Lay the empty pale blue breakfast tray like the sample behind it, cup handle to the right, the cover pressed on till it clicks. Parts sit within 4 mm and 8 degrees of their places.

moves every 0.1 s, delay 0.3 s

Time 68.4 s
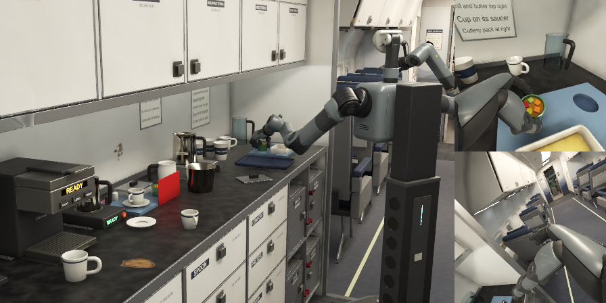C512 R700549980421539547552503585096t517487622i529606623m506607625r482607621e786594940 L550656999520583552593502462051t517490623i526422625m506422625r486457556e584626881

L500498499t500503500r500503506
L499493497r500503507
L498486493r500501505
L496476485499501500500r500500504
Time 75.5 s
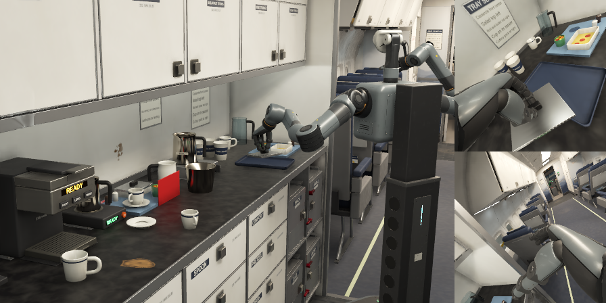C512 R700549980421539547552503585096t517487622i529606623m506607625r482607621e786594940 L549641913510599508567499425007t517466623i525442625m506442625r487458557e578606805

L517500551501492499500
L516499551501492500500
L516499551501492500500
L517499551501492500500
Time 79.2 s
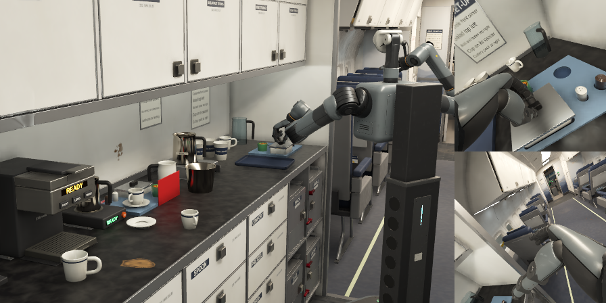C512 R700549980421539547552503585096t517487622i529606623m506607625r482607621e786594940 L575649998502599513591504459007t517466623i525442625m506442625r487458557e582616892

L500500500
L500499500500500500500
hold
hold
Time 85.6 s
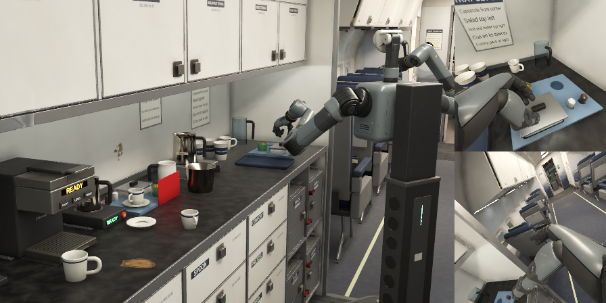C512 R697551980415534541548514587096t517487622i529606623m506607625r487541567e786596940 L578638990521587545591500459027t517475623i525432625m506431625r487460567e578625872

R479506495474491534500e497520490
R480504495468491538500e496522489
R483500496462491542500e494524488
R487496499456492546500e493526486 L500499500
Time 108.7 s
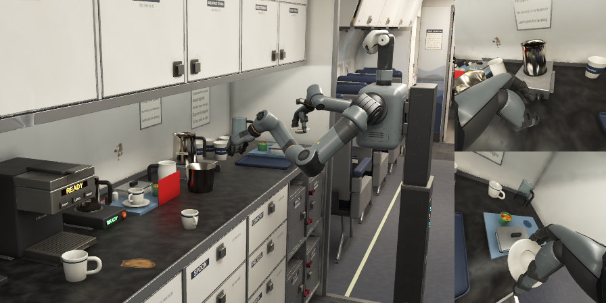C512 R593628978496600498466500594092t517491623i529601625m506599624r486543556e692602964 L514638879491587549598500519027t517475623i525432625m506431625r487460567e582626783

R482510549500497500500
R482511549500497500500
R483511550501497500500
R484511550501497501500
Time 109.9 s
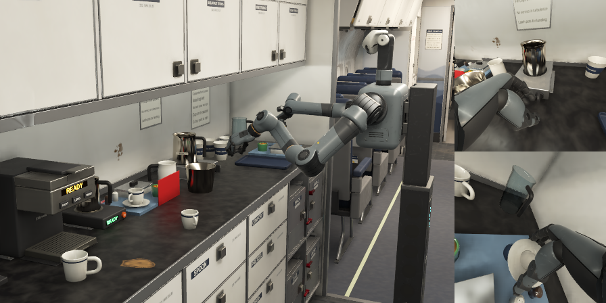C512 R572649999498600496455503589092t517491623i529601625m506599624r486543556e655601961 L514638879491587549598500519027t517475623i525432625m506431625r487460567e582626783

hold
hold
hold
R500500500
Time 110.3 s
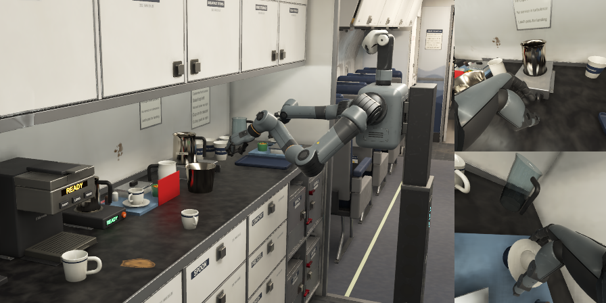C512 R570654999498600496454503589092t517491623i529601625m506599624r486543556e651601960 L514638879491587549598500519027t517475623i525432625m506431625r487460567e582626783

hold
hold
hold
R499500499
R497500498499500501500
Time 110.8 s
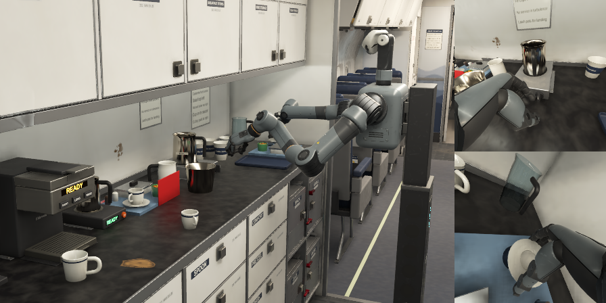C512 R570654999498600496454502589092t517491623i529601625m506599624r486543556e651601960 L514638879491587549598500519027t517475623i525432625m506431625r487460567e582626783

R496500498498500502500
R496501498498500502500
R495501497498500501500
R495501497498500501500
R496501497498500501500
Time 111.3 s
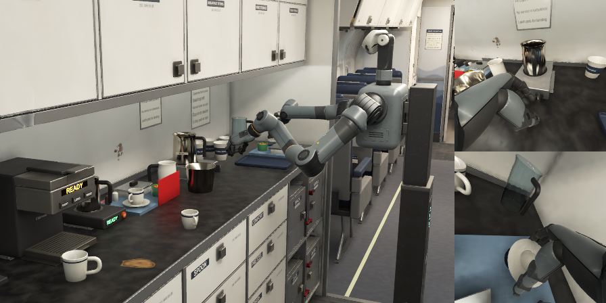C512 R568654999496600494454503588092t517491623i529601625m506599624r486543556e650601959 L514638879491587549598500519027t517475623i525432625m506431625r487460567e582626783

R496501497498500502500
R496501497498500502500
R496501497
R496501498498500501500
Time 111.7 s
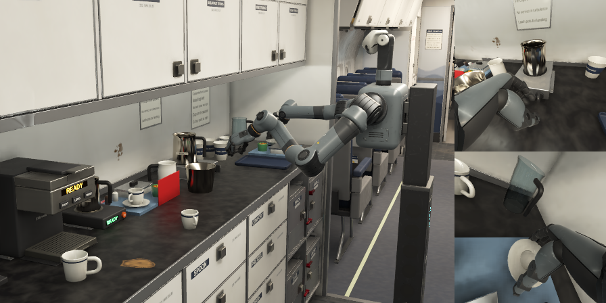C512 R566655999494599491453505588092t517491623i529601625m506599624r486543556e648601958 L514638879491587549598500519027t517475623i525432625m506431625r487460567e582626783

R496502498498500501500
R497502498499500501500
R498503499
R500504499500500501500
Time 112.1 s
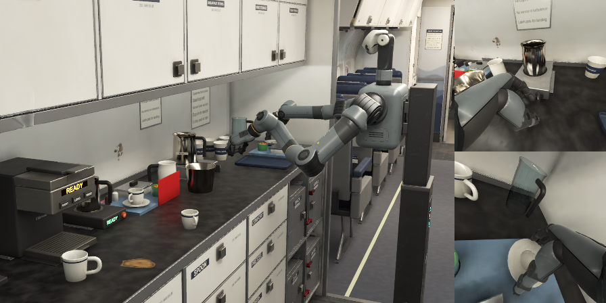C512 R565656999493599488453507588092t517491623i529601625m506599624r486543556e645600957 L514638879491587549598500519027t517475623i525432625m506431625r487460567e582626783

R500505499
R501505500
R500499500
hold
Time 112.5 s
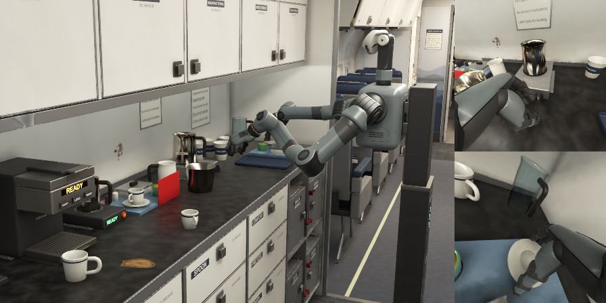C512 R564657999491599489453506588092t517491623i529601625m506599624r486543556e645601957 L514638879491587549598500519027t517475623i525432625m506431625r487460567e582626783

hold
hold
hold
hold
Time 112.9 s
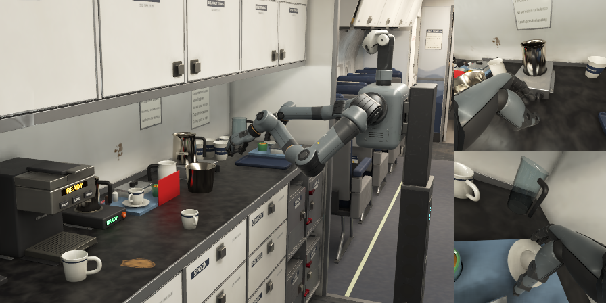C512 R564657999491599488453506588092t517491623i529601625m506599624r486543556e645601957 L514638879491587549598500519027t517475623i525432625m506431625r487460567e582626783

Rt500509502i500494501m500496501
R500499499t500502500i500499500m500499500
Rt500499500i500501500m500501500
R501499500t500499500m500502500
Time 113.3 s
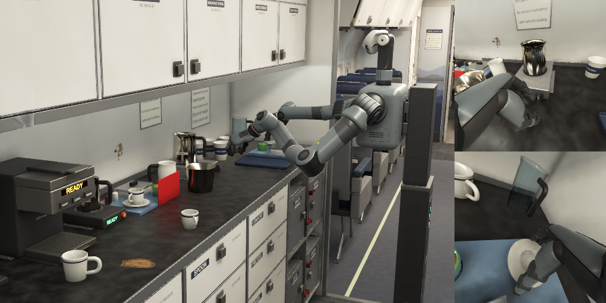C512 R564657999491599488453506588092t517491623i529601625m506599624r486543556e645601957 L514638879491587549598500519027t517475623i525432625m506431625r487460567e582626783

Rt500499500i500502500m500502500
Rt500498500i500502500m500503500
Ri500503499m500503500
R500499500
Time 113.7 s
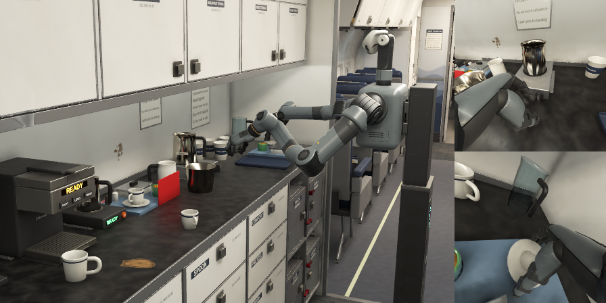C512 R564657999492599488453507588096t516489623i529603624m506601625r486543556e645601957 L514638879491587549598500519027t517475623i525432625m506431625r487460567e582626783

R501493500m500501500
R502484501m500504500r500498504
R504471503r500497506
R508464504499500500500r500498507
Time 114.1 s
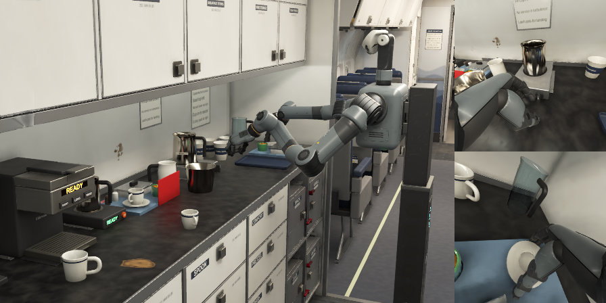C512 R564655999492599488453507588096t516488622i529605624m506604625r486543556e646600958 L514638879491587549598500519027t517475623i525432625m506431625r487460567e582626783

R515473507r500499505
R519489509r500500504
R513498507
R504500503
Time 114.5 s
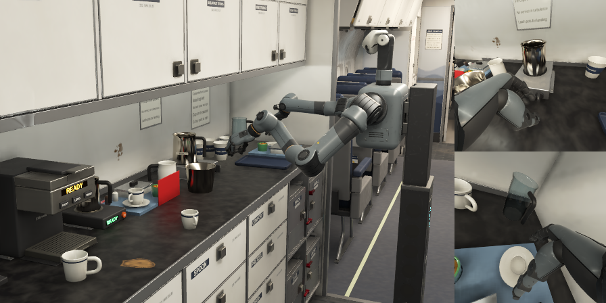C512 R567643999491599488453507588096t516487622i529605624m506607625r487540564e650598961 L514638879491587549598500519027t517475623i525432625m506431625r487460567e582626783

Rr500500501
hold
hold
hold
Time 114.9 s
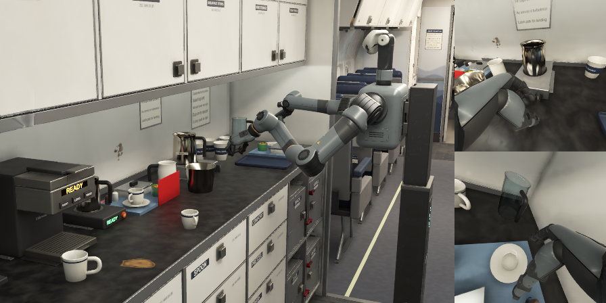C512 R571643999492599487453507588096t516487622i529605624m506607625r487540566e653597962 L514638879491587549598500519027t517475623i525432625m506431625r487460567e582626783

hold
R505490492499496502500t500509502i499494501m500494500
R509479484498492503500t500514502i499489501m500489500
R515470477498489505500t500513501i499489500m500488500
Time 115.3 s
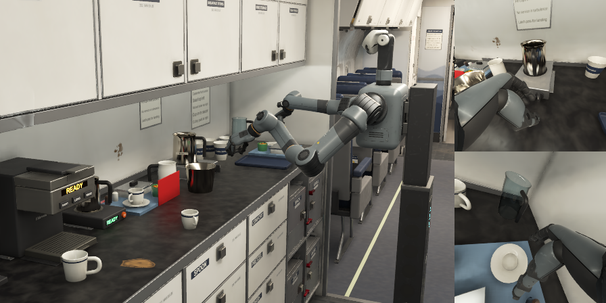C512 R571643999492599487453507588096t516487622i529605624m506607625r487540567e652597962 L514638879491587549598500519027t517475623i525432625m506431625r487460567e582626783

R518467470497487506500t500505501i500495500m500500501
R521471465496485507500t500499501i500504500m500500501r500500499e550498506
R522478462495484507500t500515500i499485500m500483500r500499500
R523488459495485506500t500507499i499489500m500483499r500500501
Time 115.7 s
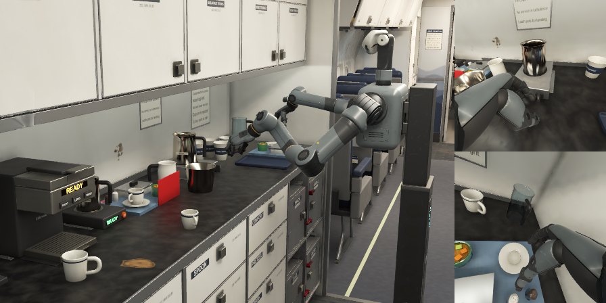C512 R576632999487598483440506580078t516501625i528593625m506597625r487540567e669599965 L514638879491587549598500519027t517475623i525432625m506431625r487460567e582626783

R523496457495486505500t500503498i500498499m500494499r500500501
R524499456494486505500t500493498m500506499
R524500456494486505500t500494499m500507500
R524500457494486504500
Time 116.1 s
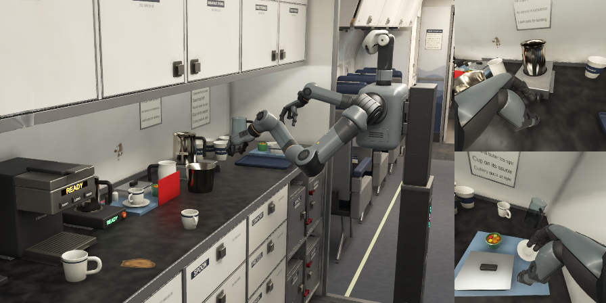C512 R586626999483595474424504565059t516509624i527585625m506584625r487540567e689600965 L514638879491587549598500519027t517475623i525432625m506431625r487460567e582626783

R524501457494485504500
R523501458494486504500
R521500462494488503500
R516500471495490502500
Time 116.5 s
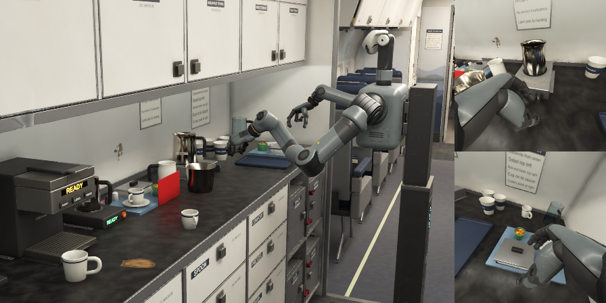C512 R596626994483592464412503548071t516503623i528590625m506591625r487540567e703604960 L514638879491587549598500519027t517475623i525432625m506431625r487460567e582626783

R510500481497493502500
R505500491
R502500497
hold
